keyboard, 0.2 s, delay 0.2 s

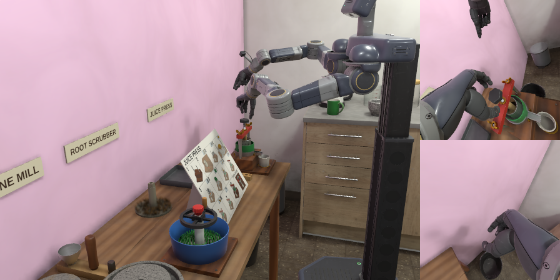R 130 356 2080, -54 84 -9, -16 0 99, 14, tips 15 26 124, 15 68 125, 6 43 74, -10 40 66, -21 39 60. L 169 442 1800, -6 98 18, 35 19 -92, 56, tips 15 -14 124, 24 -86 125, 6 -86 125, -10 -40 65, -21 -39 58. Base. Camera 725, -1 30 95, 100 4 0

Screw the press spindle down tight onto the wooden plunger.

R> x1 L> a1 f2 w2 k1 q8 l1 z2 thumb 0 5 0 index 0 -1 0 ring 0 0 1 little 0 0 1
